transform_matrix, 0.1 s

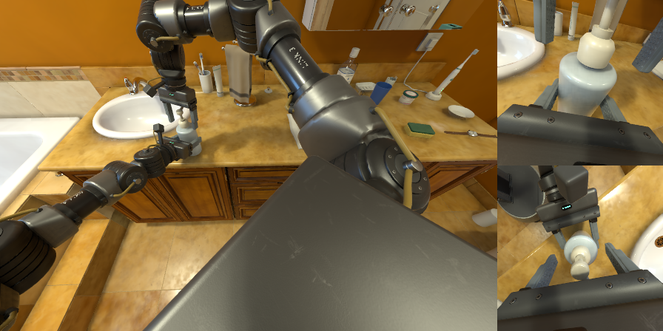R 617 -258 153, -4 16 -99, 93 36 2, 90. L 621 -265 70, 39 -86 -33, -91 -42 0, 69. Camera 101 -53 543, 42 -45 -79, -73 -68 0
right matrix: -0.361 0.932 -0.043 0.617 0.918 0.363 0.158 -0.258 0.163 0.018 -0.987 0.153; gripper: 0.090
left matrix: 0.137 -0.909 0.393 0.621 -0.301 -0.416 -0.858 -0.265 0.944 -0.001 -0.331 0.070; gripper: 0.069

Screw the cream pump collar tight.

right matrix: -0.491 0.871 -0.005 0.618 0.871 0.491 0.024 -0.259 0.023 0.008 -1.000 0.151; gripper: 0.056
left matrix: 0.142 -0.909 0.393 0.621 -0.307 -0.418 -0.855 -0.265 0.941 0.001 -0.338 0.069; gripper: 0.059
